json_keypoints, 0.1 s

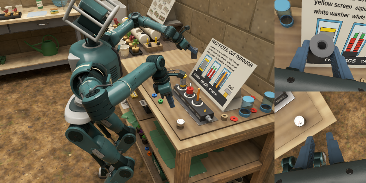R 405 -268 235, 34 1 -94, 1 -100 -1, 23. L 598 296 227, 76 13 -64, 16 -99 0, 38. Base. Camera 306 -1074 834, -5 83 -55, 100 3 -4
{"right": {"points": [364.0, -269.2, 347.7, 405.0, -246.5, 235.2, 405.5, -289.3, 234.9]}, "left": {"points": [507.4, 280.6, 304.3, 602.9, 267.1, 227.1, 593.4, 324.4, 227.2]}, "base": [0.0, 0.0, 0.000]}

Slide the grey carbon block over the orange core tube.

{"right": {"points": [364.1, -269.7, 347.5, 405.1, -246.9, 235.0, 405.6, -289.7, 234.6]}, "left": {"points": [503.3, 214.4, 315.2, 598.4, 206.7, 238.1, 588.7, 257.2, 238.2]}, "base": [0.0, -0.1, 0.000]}
